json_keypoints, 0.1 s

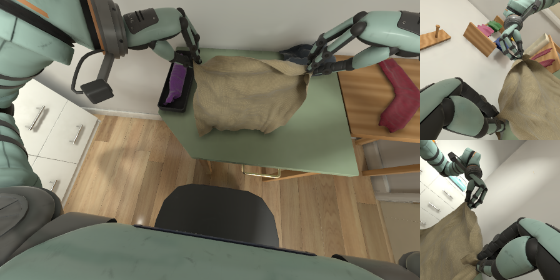R 431 -140 1009, 18 45 -87, 33 81 49, 0, tips 12 32 105, 18 42 105, 4 44 105. L 430 75 1008, 26 -41 -87, -47 74 -48, 0, tips 13 -32 106, 17 -43 106, 3 -39 106. Base. Camera 207 9 1203, 33 8 -94, 13 -99 -4
{"right": {"points": [409.8, -194.8, 1113.4, 427.8, -148.3, 1003.8, 434.4, -132.1, 1013.6], "thumb": [12.3, 31.9, 104.6], "index": [17.9, 42.4, 105.4], "middle": [3.8, 44.5, 104.8]}, "left": {"points": [398.4, 123.8, 1112.9, 425.2, 82.3, 1003.1, 434.7, 67.6, 1012.7], "thumb": [13.4, -31.9, 105.5], "index": [17.0, -43.1, 105.8], "middle": [3.1, -39.3, 105.6]}, "base": [0.0, 0.0, 0.000]}

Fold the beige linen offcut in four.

{"right": {"points": [414.4, -193.1, 1101.8, 431.7, -148.1, 991.5, 438.4, -131.8, 1001.0], "thumb": [13.9, 45.8, 99.5], "index": [17.0, 33.9, 101.9], "middle": [3.2, 42.1, 103.7]}, "left": {"points": [403.2, 122.7, 1101.4, 429.1, 82.7, 990.8, 438.7, 67.7, 1000.3], "thumb": [13.9, -49.4, 99.1], "index": [16.5, -32.7, 102.0], "middle": [3.9, -34.1, 102.8]}, "base": [0.0, 0.2, 0.000]}
